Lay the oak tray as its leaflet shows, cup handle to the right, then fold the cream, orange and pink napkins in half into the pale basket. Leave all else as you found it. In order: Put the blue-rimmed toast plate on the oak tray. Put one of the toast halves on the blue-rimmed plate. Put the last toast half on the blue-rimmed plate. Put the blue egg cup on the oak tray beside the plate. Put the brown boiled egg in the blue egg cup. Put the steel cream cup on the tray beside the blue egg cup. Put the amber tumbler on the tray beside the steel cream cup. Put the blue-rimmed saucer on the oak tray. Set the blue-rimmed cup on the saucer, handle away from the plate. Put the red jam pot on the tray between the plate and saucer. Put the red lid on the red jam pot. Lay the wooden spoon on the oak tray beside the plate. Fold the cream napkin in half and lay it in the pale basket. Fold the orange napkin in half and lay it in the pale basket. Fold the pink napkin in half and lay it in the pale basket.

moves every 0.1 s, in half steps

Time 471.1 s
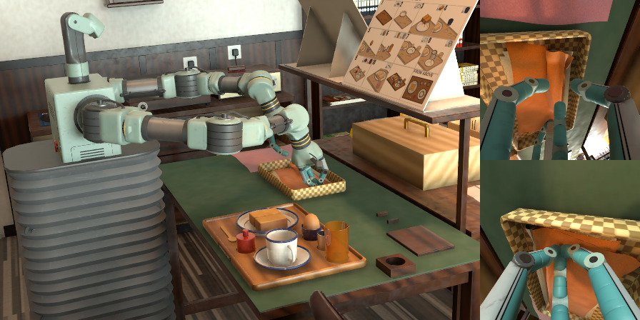C518 R548670718530592524406525524000t500494647i505504648m494504647e480610653 L533655760540592499562474574032t500524647i521488647m479488647e449602798

R506498500
R508498500
R508498500
R508498500
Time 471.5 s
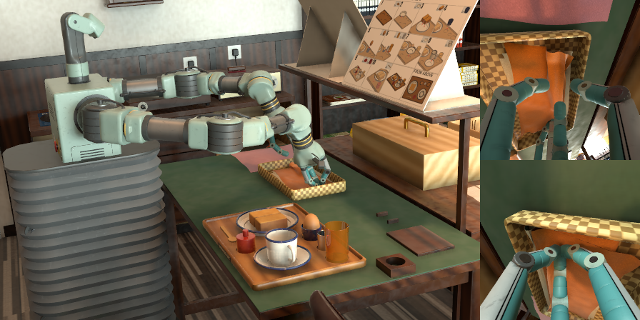C518 R549670718530592524406524524000t500494647i505504648m494504647e481610654 L533655760540592499562474574032t500524647i521488647m479488647e449602798

R508498500
R508498500
R506498500
hold
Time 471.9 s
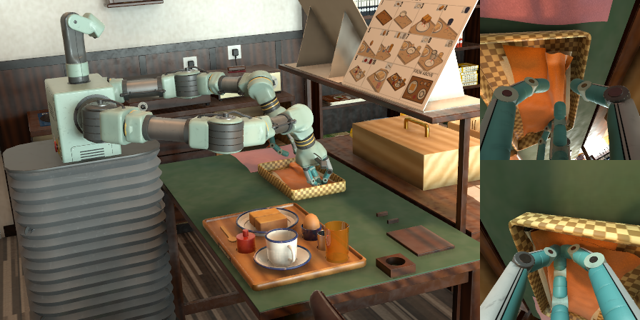C518 R551670718530592524406524524000t500494647i505504648m494504647e481610655 L533655760540592499562474574032t500524647i521488647m479488647e450602798

R500498500
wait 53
R496490501t500511493i484490489m515491489 L493496507t500507500i506496500m493496500
R494484503t500495498i501499496m499500496 L490494513t500516500i514492500m486492500
R493472504t500479500i521511500m480512500 L486492520
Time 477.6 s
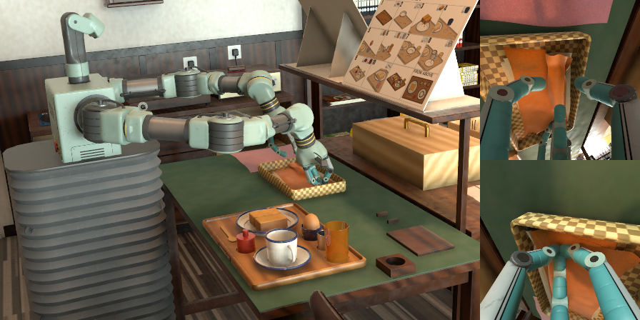C518 R551669718530592524406525524000t500492646i506504646m493504646e481609655 L533655761540592499562474574051t500534647i529483647m471483647e449602799

R489464509t500469500i530517499m472517500 L480490526
R483458514500498503500t500471501 L478490531499500501500
R478456520500498506500m484509500 L475490537497500503500
R473454527500498508500 L472492543494500506500
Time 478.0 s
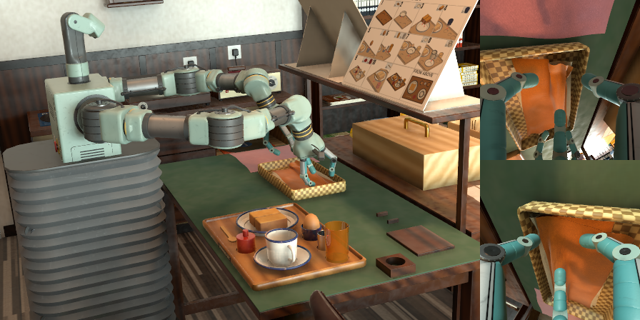C518 R549663720529593524406523523062t500461647i534519646m467519647e481606655 L530653766539592498562475575064t500540647i535480647m465480647e448601806

R469454537501498510500 L469492548492502509500
R464454548503498511500 L466492557490502510500
R461456560504498513500 L465492561490502510500
R461464568501498513500 L466494568490502510500
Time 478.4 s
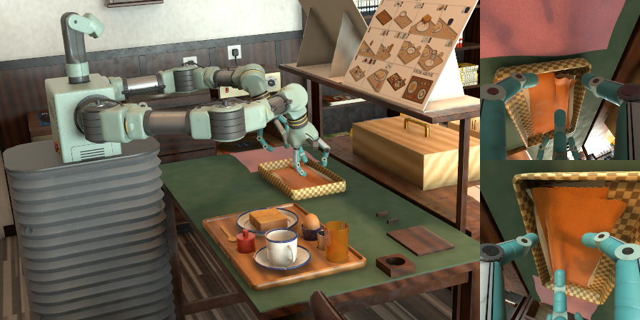C518 R543657727523594526404517523065t500460647i535520646m465520647e482602658 L525653774535594493564482575064t500540647i535480647m465480647e446601816

R464472574501498513500 L468496572493502510500
R469482579501498513500 L472498577493502510500
R472488582500500511500 L476500578493502510500
R475494585501500510500 L479502578493502510500
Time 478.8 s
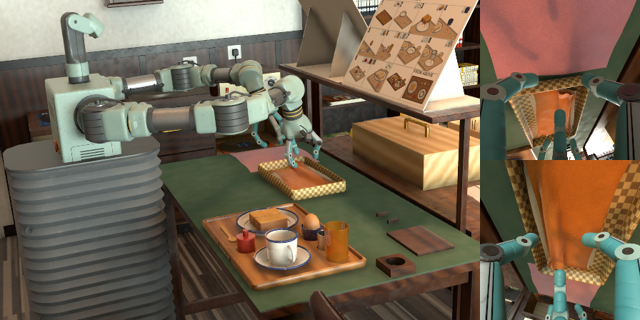C518 R538654740516595527403510522065t500460647i535520646m465520647e485600667 L521653786529595489565489575064t500540647i535480647m465480647e442601826

R475496585500500508500 L482502578493502510500
R475498585500500508500 L482502578493502510500
R475496585499500510500 L484502579493502510500
R475496585500500511500 L484502579494502509500
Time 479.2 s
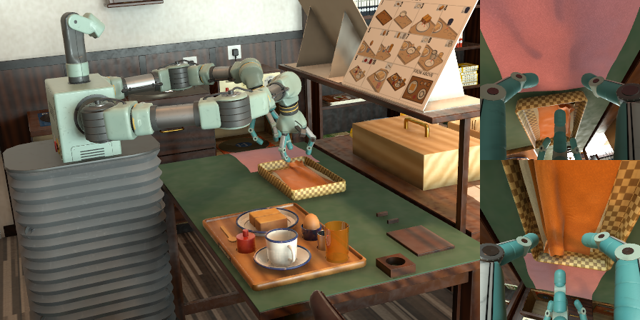C518 R535654753511596526403505522065t500460647i535520646m465520647e487600678 L518654798524596485566495575064t500540647i535480647m465480647e439602833

R475496585501498510500 L484502579494504509500
R476498584501498510500 L484502579494502509500
R475498582500498508500 L484502576494502509500
R475498582500500508500 L485502575492502509500
